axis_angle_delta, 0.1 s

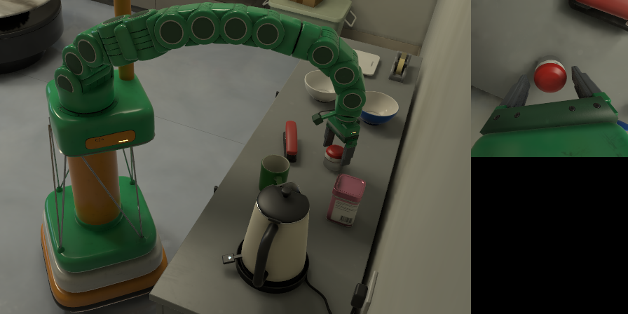R 505 646 854, 0 0 -100, -100 -4 0, 84. Camera 1500 -193 1855, -68 35 -64, 39 92 8

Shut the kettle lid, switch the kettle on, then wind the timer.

position: 0.0 0.0 0.1; gripper: 4.4
